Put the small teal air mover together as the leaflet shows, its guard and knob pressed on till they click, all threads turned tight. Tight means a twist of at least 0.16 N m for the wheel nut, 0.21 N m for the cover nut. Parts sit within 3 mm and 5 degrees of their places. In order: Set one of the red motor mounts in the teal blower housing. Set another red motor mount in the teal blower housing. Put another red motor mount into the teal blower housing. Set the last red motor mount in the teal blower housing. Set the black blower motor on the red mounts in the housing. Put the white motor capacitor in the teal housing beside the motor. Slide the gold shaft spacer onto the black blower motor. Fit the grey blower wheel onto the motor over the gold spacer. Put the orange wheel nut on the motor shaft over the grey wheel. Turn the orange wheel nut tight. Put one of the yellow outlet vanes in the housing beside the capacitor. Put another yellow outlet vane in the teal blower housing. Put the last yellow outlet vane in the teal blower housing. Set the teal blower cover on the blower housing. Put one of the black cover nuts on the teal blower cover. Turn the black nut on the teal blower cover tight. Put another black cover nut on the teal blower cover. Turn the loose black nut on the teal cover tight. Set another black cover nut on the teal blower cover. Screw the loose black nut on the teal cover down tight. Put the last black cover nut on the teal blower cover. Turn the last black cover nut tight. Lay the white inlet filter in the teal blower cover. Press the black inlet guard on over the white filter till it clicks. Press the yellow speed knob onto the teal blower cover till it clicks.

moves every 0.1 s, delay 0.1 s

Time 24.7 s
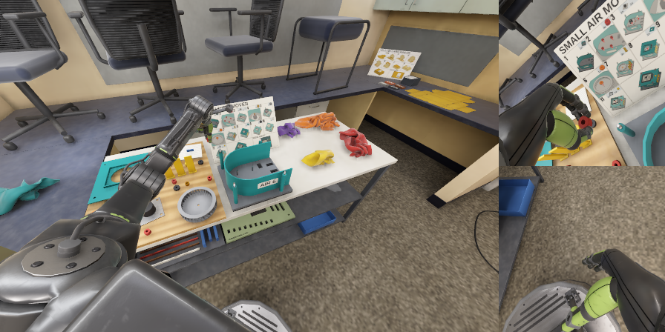C544 R570732229443569544582553521096t515488623i521606624m504606625r487607622l472604602e552622171 L453614413500600500536500407013t516470624i524443626m506441626r490457556l478458551e428589326 E525544

L551508495500505500500
L551508495501505500500
L551508494501505500500
L550509494500505500500
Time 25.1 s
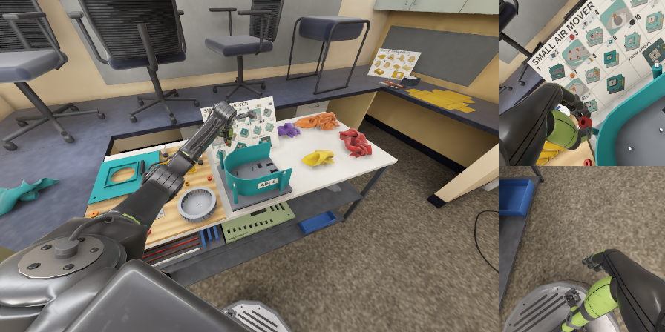C544 R569732229443569544582553521096t515488623i521606624m504606625r487607622l472604602e552622171 L472617412500600500530500405013t516470624i524443626m506441626r490457556l478458551e440592328 E525544

L548512495500505500500t500488497i499506498m499508496
L546518496500505500500
L537529496500504500500
L527537497501503500500
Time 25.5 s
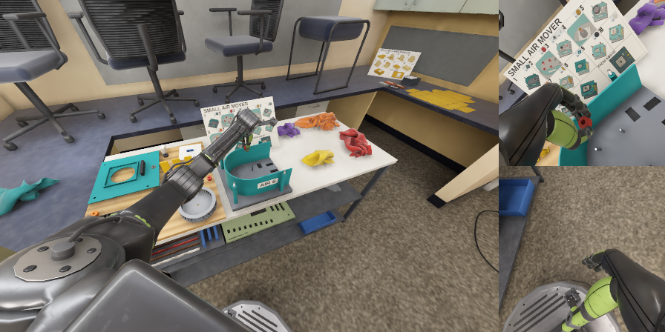C544 R569732229443569544582553521096t515488623i521606624m504606625r487607622l472604602e552622172 L496624410500600499522500402013t516470624i524444625m506441625r490457556l478458551e454593328 E525544

L514543497m500506497e511509493
L505542498e506508494
L500534499500500499500
L499524500
